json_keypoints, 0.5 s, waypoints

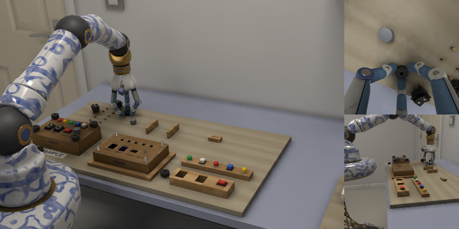R 659 102 36, 1 0 -100, 0 100 0, 24, tips 0 -19 147, 18 10 147, -17 10 147. Base. Camera -592 -832 766, 77 46 -44, 48 -87 -7
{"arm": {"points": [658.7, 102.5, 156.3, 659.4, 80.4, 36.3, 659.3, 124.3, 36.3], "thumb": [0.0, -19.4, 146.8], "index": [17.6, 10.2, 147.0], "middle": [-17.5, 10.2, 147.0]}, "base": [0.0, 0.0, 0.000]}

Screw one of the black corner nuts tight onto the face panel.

{"arm": {"points": [658.8, 102.5, 156.4, 659.5, 89.7, 36.4, 659.4, 115.0, 36.4], "thumb": [0.0, -10.4, 143.3], "index": [6.1, 3.4, 141.8], "middle": [-6.2, 3.3, 141.9]}}
